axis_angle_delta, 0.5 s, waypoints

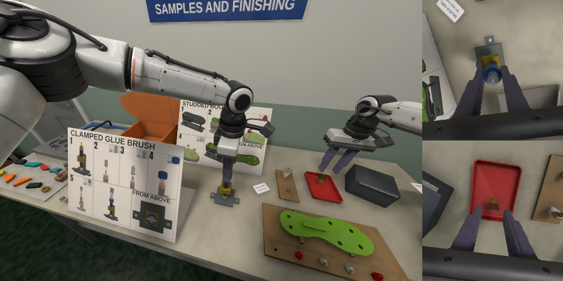R 588 -400 93, 0 0 -100, 12 99 0, 38. L 468 -4 144, 0 0 -100, -99 16 0, 30. Base. Camera 156 11 511, 80 10 -60, 13 -99 0

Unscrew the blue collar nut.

right position: 0.0 0.0 0.0; rotation: -0.25 0.45 -0.86 0.5
left position: 0.0 0.0 -0.1; rotation: -0.18 0.31 -0.93 0.1; gripper: 0.0
base: 0.0 0.0 0.0
